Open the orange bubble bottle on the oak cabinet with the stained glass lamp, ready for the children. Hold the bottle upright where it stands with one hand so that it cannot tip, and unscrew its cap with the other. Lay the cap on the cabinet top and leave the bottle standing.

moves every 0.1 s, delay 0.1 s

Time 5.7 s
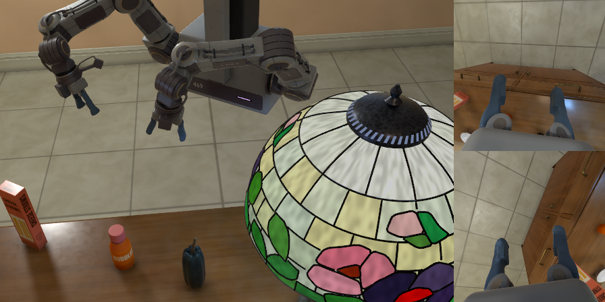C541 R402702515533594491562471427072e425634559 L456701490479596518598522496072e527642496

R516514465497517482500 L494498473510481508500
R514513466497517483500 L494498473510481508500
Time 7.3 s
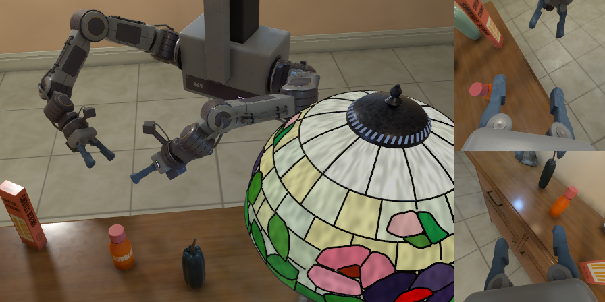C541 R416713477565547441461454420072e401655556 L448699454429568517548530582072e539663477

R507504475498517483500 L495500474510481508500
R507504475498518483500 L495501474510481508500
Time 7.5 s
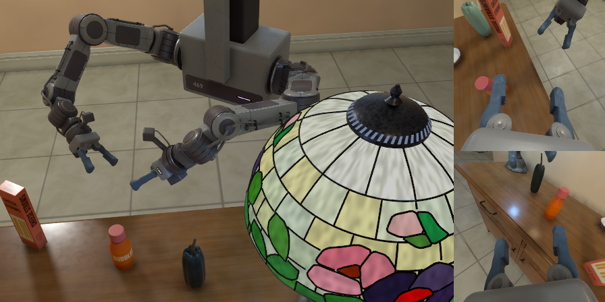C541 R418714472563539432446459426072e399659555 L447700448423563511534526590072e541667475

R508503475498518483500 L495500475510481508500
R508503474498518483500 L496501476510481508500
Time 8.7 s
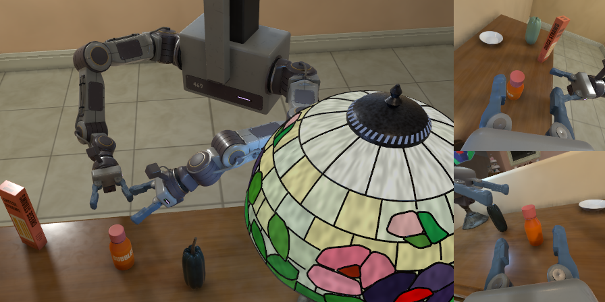C541 R428716444529508405404498471072e403674541 L444701429413546482480500598072e542678472

hold
R501501498 L500500500500500500500
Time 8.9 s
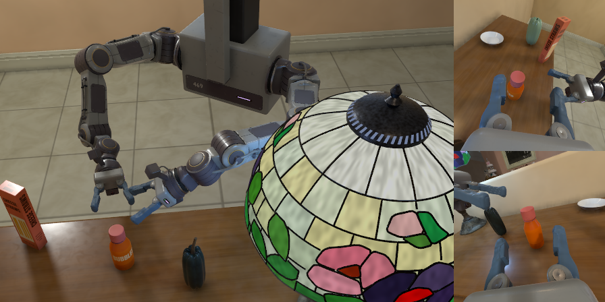C541 R429716443527507404404500473072e404675541 L443701429413546482480500598072e542678472

hold
hold
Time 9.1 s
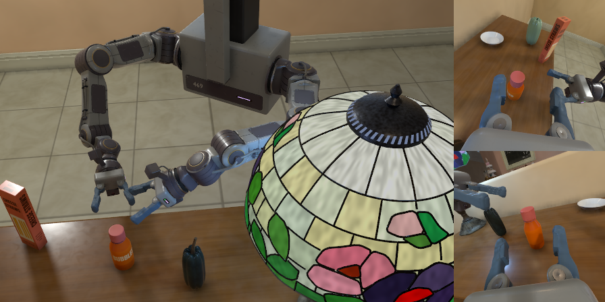C541 R429717443527507404404500473072e404675540 L443701429413546482480500598072e542678472

R501506495500500500496 L498503497500500500478
R503512489 L495508495
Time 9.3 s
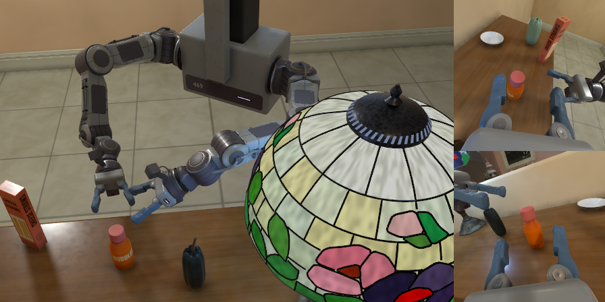C541 R429717443527507404404500473072e404675540 L444701429413546482480500598072e542678472

R505520481 L491513491500501500500
R507525475 L489517489
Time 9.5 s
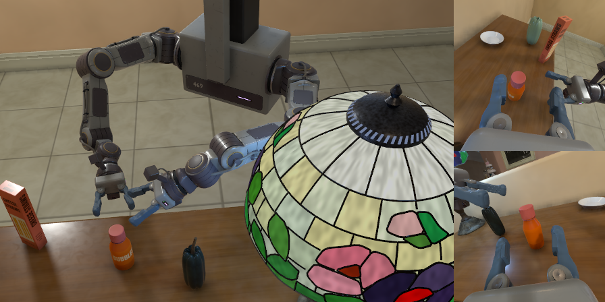C541 R429720440527507404404500473068e405679538 L442703428413546482480500598064e540679472

R509528468 L485520488
R510528465 L483522487500501500500
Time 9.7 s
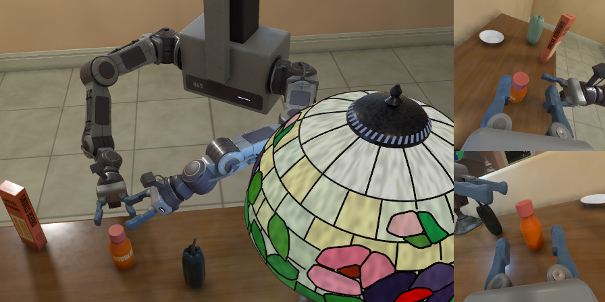C541 R430724436527507404404500473068e407682536 L440705426413546483481500598051e538680472

R509522466 L483520489500501500500
R508516471 L485517491
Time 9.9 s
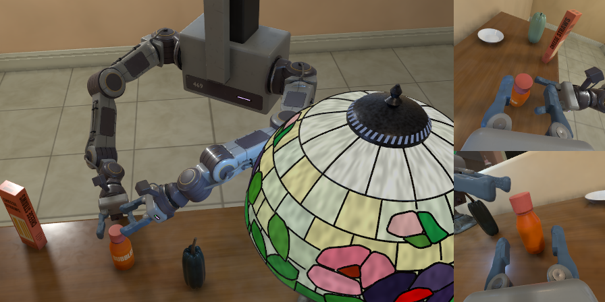C541 R433729428527507404404500473068e414693531 L437710424413546484482500598050e531682473

R507510477 L488513494500501500500
R506507481500501500460 L490512496
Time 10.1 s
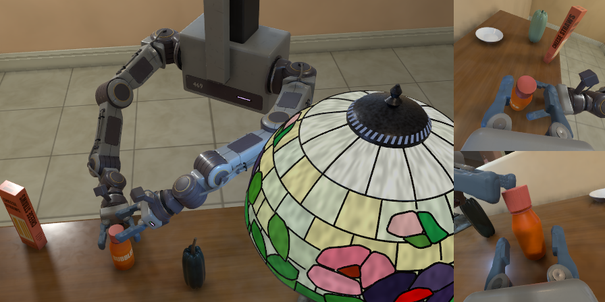C541 R433731425527507404404500473068e416696530 L435712423412546484482500598050e528683474

R504504485500500500460 L492508497
R503502489500500500460 L494505498
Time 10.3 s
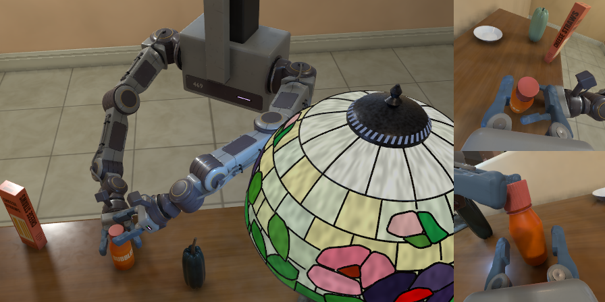C541 R435732421527507404404500473067e423703528 L433714422412546485483500599050e523685475

L496503499
R500500498500501500460
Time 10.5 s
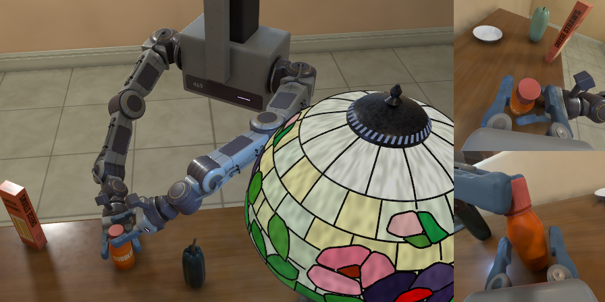C541 R435732420527507404404500473052e425705528 L432715422412546485483500599050e521685476

R500500499500501500460
R500500500500500500490 L500500500500500500460
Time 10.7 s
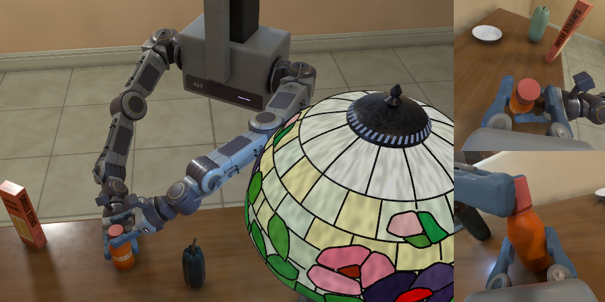C541 R435732420526507404404500473047e425705527 L432715422412546485483500598050e521685476

R500500500500500500490 L500500500500500500460
R500500500500500500490 L501500500500500500460
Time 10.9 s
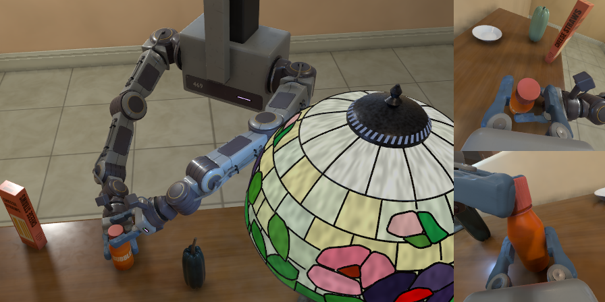C541 R435732420527507404404500473046e425705527 L432715422412546485483500599050e521685476

hold
L500500500500500500460
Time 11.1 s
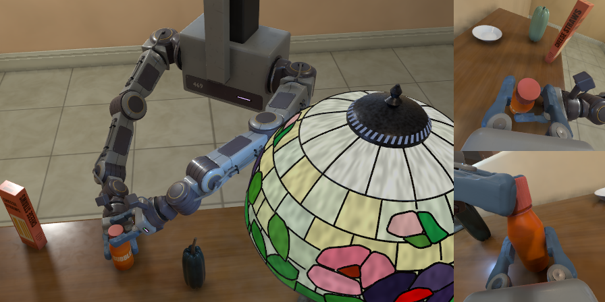C541 R435732420526507404404500473045e425705527 L432715422412546485483500598037e522685476

L500500500500501500463
hold
